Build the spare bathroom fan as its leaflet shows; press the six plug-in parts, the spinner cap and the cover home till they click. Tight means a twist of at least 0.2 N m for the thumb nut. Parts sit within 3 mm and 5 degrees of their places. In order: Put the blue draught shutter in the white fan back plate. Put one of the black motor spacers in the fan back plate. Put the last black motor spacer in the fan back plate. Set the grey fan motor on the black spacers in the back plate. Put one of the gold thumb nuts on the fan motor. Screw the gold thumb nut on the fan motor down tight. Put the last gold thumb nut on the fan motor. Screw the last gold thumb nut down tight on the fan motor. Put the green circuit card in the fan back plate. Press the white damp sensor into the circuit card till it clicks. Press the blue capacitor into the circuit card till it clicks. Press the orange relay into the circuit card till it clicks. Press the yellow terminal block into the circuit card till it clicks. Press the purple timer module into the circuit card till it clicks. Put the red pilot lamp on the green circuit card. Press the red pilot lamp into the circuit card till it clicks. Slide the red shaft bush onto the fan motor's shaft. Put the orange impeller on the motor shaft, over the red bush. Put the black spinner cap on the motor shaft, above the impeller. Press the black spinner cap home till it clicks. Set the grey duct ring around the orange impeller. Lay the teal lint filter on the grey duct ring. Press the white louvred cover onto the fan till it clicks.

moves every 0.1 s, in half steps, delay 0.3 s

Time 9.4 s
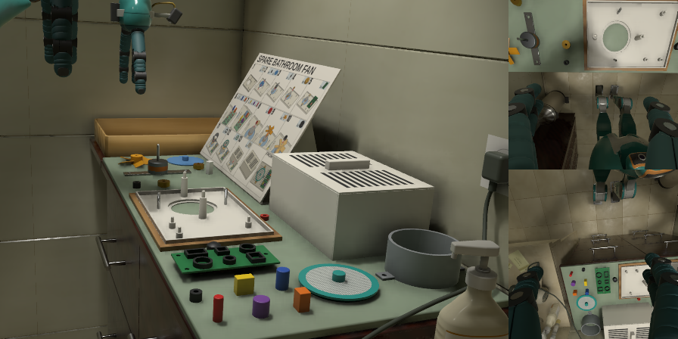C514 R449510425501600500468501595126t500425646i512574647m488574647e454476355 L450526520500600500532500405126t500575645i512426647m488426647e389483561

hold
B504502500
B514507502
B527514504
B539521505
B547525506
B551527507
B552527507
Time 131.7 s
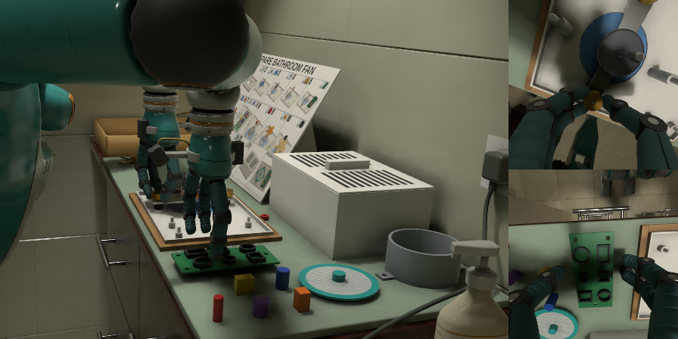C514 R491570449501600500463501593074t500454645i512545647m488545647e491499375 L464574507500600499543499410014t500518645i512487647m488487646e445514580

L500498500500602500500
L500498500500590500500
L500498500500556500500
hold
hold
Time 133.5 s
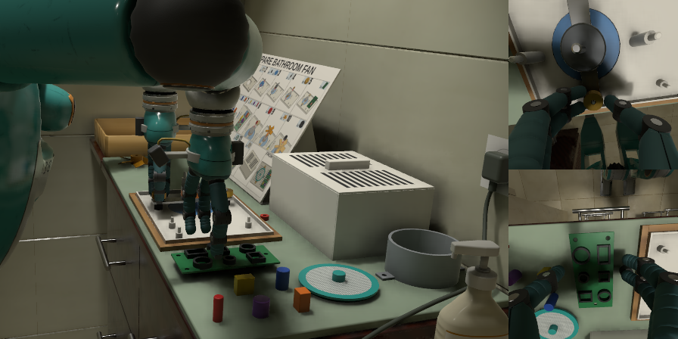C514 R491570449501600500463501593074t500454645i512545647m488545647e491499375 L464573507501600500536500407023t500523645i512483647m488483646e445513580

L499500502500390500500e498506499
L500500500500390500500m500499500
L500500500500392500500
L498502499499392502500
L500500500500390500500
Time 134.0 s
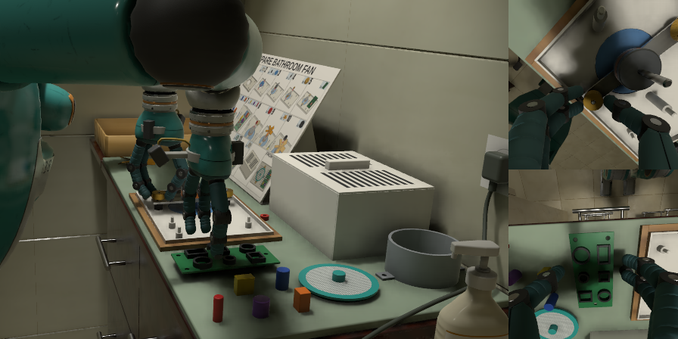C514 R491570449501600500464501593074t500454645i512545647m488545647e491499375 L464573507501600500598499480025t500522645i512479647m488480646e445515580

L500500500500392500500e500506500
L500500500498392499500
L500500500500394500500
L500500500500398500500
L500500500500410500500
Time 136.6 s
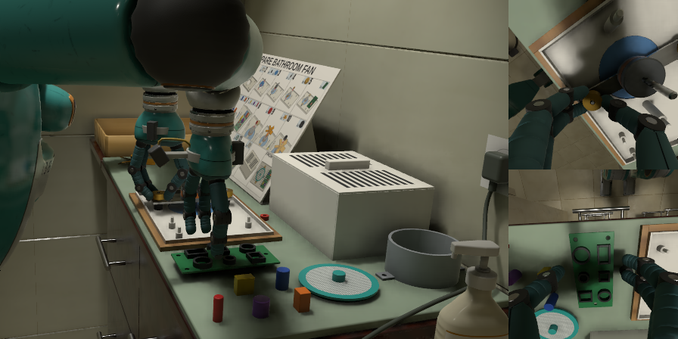C514 R491570449501600500463501593074t500454645i512545647m488545647e491500375 L464574507501600499586499449014t500517645i512486646m488486646e445516580

L499498502500610500500t500490497i500507498m500506498
L499498502501608498500t500489495i500508497m500507497
L500498500501608498500t500487495i500509497m500508497
L500498500500602500500m500509497
L500498500500590500500t500489496i500508497m500507498
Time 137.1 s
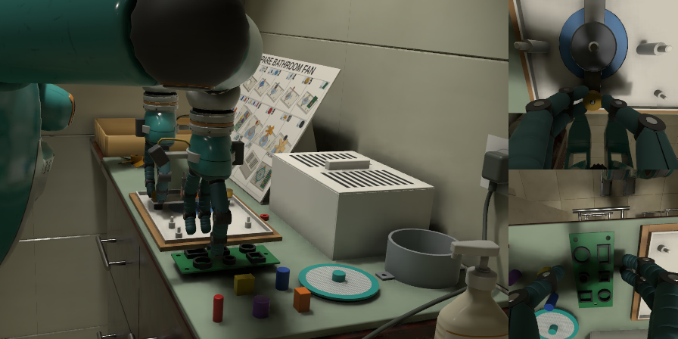C514 R491570449501600500463500593074t500454645i512545647m488545647e491499375 L464574507501600500503500400014t500517645i512486647m488486646e445513580

L502498501500556500500t500491497i500506498m500506498
L502498501500520500500
hold
hold
Lt500493497i500505498m500505498
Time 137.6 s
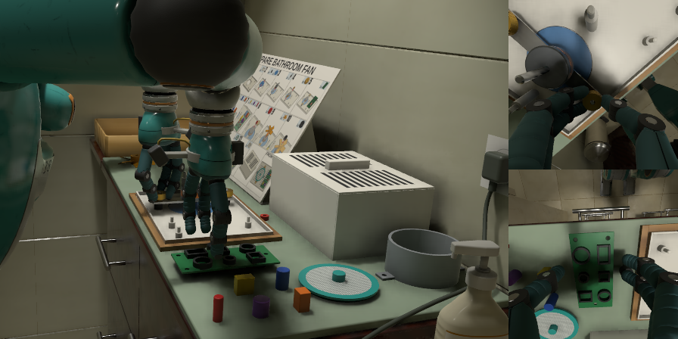C514 R491570449501600500463501593074t500454645i512545647m488545647e491499375 L464573507501600499452500412014t500517646i512486647m488486646e445512580

L500498500500494500500t500498499i500502499m500502499
L500498500500462500500t500501500i500499500m500499500e501494498
L500500500500426500500t500502500i500498500m500498500
L500500500500404500500t500503500i500496500m500497500
L498500499500396500500t500503500i500496500m500496500
L498500499500394500500t500503500i500496500
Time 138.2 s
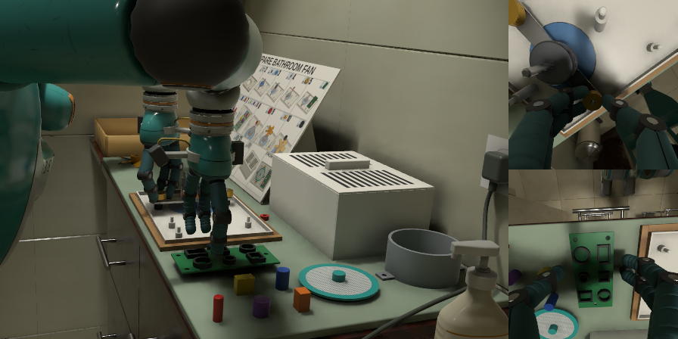C514 R491570449501600500463501593074t500454645i512545647m488545647e491499375 L464573507501600500478500402018t500520646i512485647m488484646e445511580

L500500500500392500500t500501500
L500500500498390499500i500497500
L500500500498390499500e499504502
L500500500499392502500
L500500500499392502500m500499500
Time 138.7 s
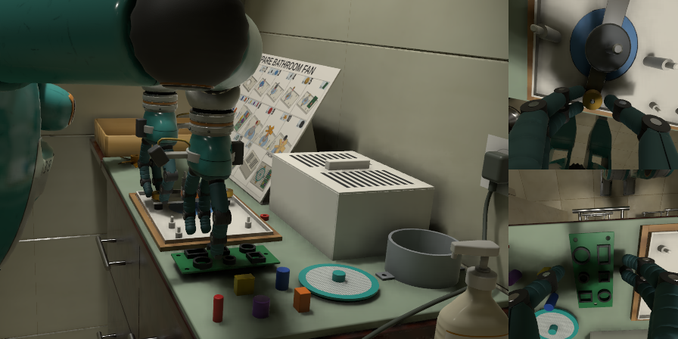C514 R491570449501600500463500593074t500454645i512545647m488545647e491499375 L464573507501600499576499435026t500523646i512480647m488480646e445514580

L500500500500390500500
L500500500500392500500
L500500500500392500500
L500500500500392500500
L500500500500390500500e498508499
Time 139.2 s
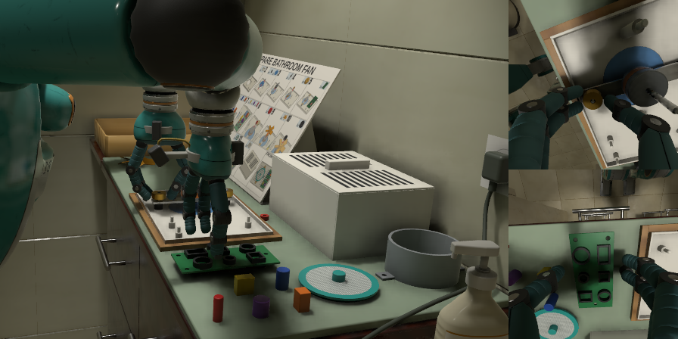C514 R491570449501600500463501593074t500454645i512545647m488545647e491500375 L464573507501600500598499519026t500523646i512479647m488479646e445517580

L500500500500392500500
L500500500500398500500
L500502500498410499500
L500500500498444499500
hold
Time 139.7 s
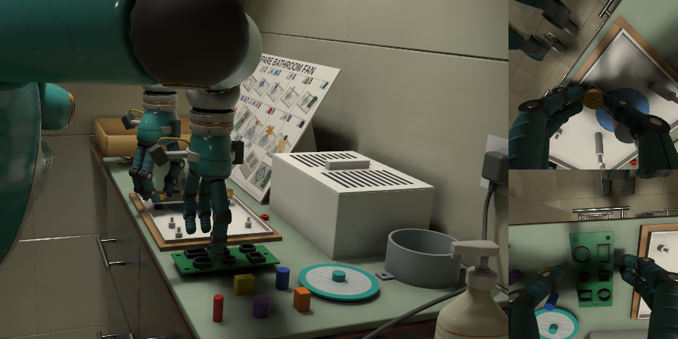C514 R491570449501600500464501593074t500454645i512545647m488545647e491499375 L464573507501600500538500592026t500522646i512479647m488479646e444520580

hold
hold
Lt500494499i500506499m500505500
hold
Lt500497500i500506500
L498500499500506500500t500501500i500505500m500505500
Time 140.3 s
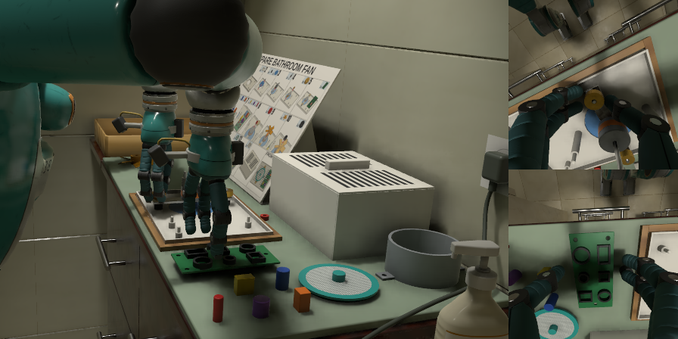C514 R491570449501600500463501593074t500454645i512545647m488545647e491499375 L464573507501600499515501599025t500522646i512480647m488480646e444521580

L498500499500538500500t500501500i500501500m500505500
L500500500502574501500i500499500m500505500
L500500500502594501500m500505500
L500500500500604500500t500494498i500504499m500503499e503482502
L500500500500608500500t500489496i500509497m500505497
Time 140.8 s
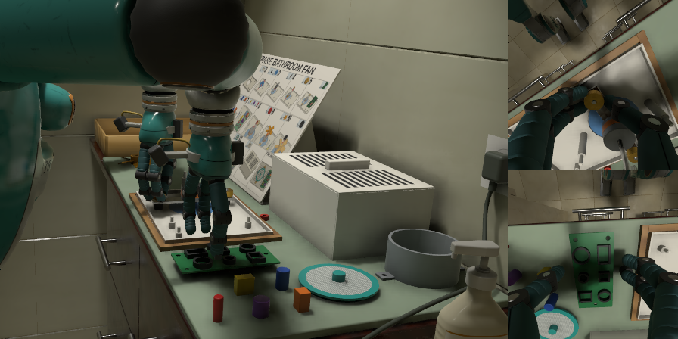C514 R491570449501600500463501593074t500454645i512545647m488545647e491499375 L464573507501600500541500591018t500521646i512485647m488487647e444520580

L499500502500610500500t500486495i500511496m500507496
L500500500500610500500t500487495m500509496
L500498500501610498500
L500498500501608498500
L500498500500608500500
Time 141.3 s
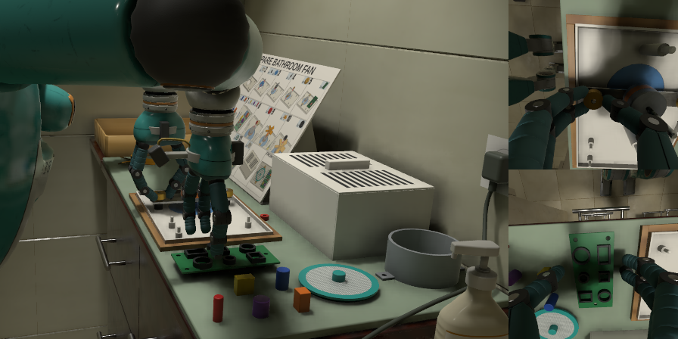C514 R491570449501600500463500593074t500454645i512545647m488545647e491500375 L464574507500600499599500516014t500519645i512486646m488488646e445517580

L500498500500608500500e502482501
L500498500500608500500
L500498500501610498500t500490496i500508497m500507497
L503498499501610498500t500492497i500507498m500506498
L503498499500608500500t500490496i500508497m500507497
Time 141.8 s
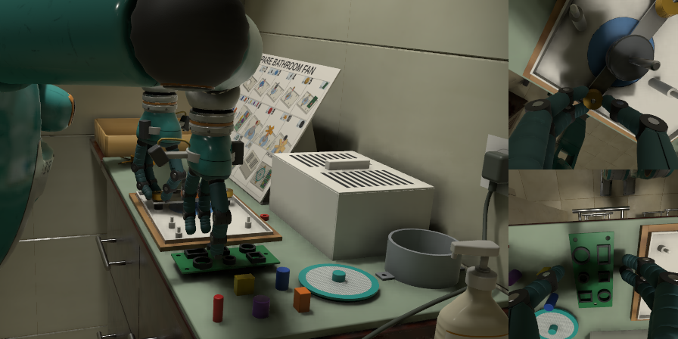C514 R491570449501600500463501593074t500454645i512545647m488545647e491500375 L463574507500600499559499419014t500518645i512486646m488488646e445514580

L501498498500608500500t500492497i500507497
L500498500500602500500t500490497i500509497
L500498500500592500500t500492498i500507498m500506498
L500498500500556500500
L500498500500520500500t500492497
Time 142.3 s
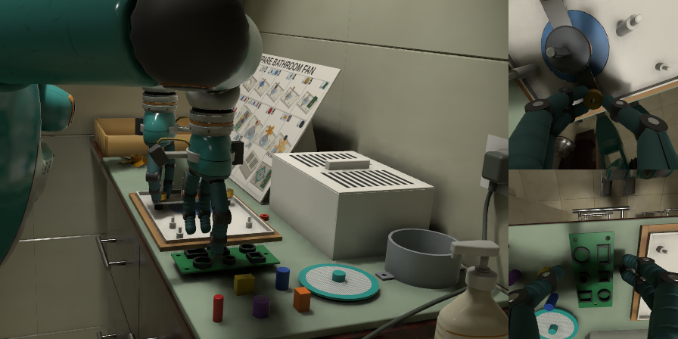C514 R491570449501600500463501593074t500454645i512545647m488545647e491500375 L464574507501600499476500403015t500519645i512486646m488488646e445512580

hold
hold
hold
hold
hold
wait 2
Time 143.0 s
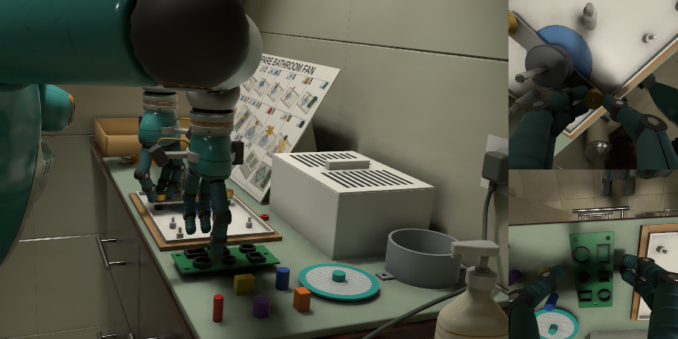C514 R491570449501600500463501593074t500454645i512545647m488545647e491500375 L464573507501600499453500412015t500519645i512486647m488488646e445512580

Lt500496499i500504499m500503499
L500498500500496500500t500501500i500501500m500501500
L500498500500464500500t500502500i500498500m500498500e501494498
L500498500500426500500t500503500i500497500m500497500
L500498500500404500500t500503500i500496500m500496500
L500500500500396500500m500497500
L500500500500394500500t500501500i500496500m500495500
L500502500500392500500t500499500
L500502500500390500500
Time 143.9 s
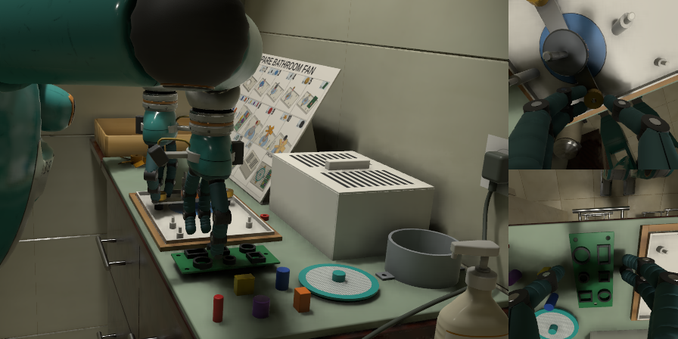C514 R491570449501600500463501593074t500454645i512545647m488545647e491500375 L464573507501600500506500400022t500522646i512482647m488484647e445512580

L500500500498390499500e497504501
L500500500498392499500m500499500
L500500500500392500500
L500500500499390502500
L500500500500392500500
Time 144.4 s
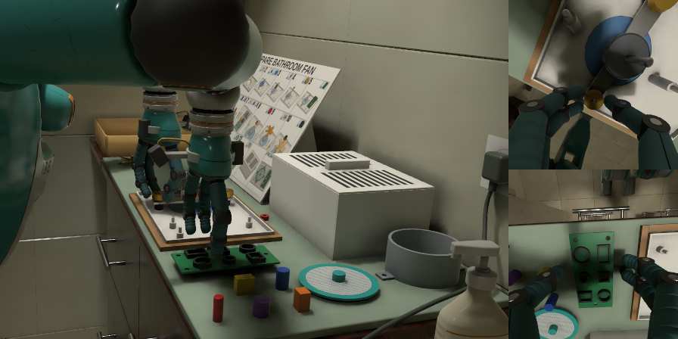C514 R491570449501600500463501593074t500454645i512545647m488545647e491499375 L464573507501600499587499451025t500522646i512479647m488480647e445514580

L500500500500392500500
L498500499500392500500e500506500
L500500500500392500500
L500500500500392500500
L500500500498396499500
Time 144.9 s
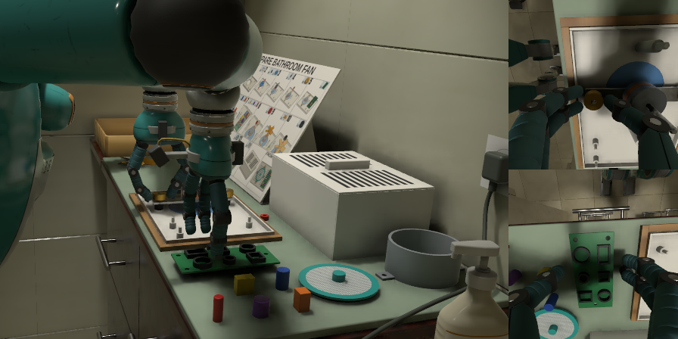C514 R491570449501600500463500593074t500454645i512545647m488545647e491499375 L464573507501600500588500547026t500522646i512479647m488479647e445518580

L500500500498410499500
L500500500500444500500
hold
hold
hold
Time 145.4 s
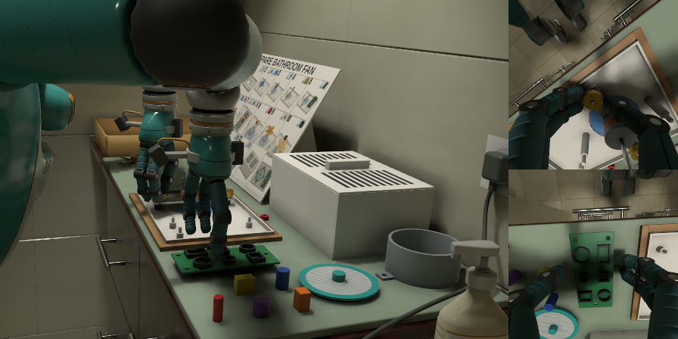C514 R491570449501600500463501593074t500454645i512545647m488545647e491499375 L464573507501600499518500598026t500522646i512479647m488479647e444521580

L500502500t500494500i500506500m500505500
hold
Lt500494500i500506500m500505500
L500500500500506500500t500500499i500506500m500505500
L499500497500538500500i500502499m500505500
L501500498500574500500t500495498i500503498m500502499
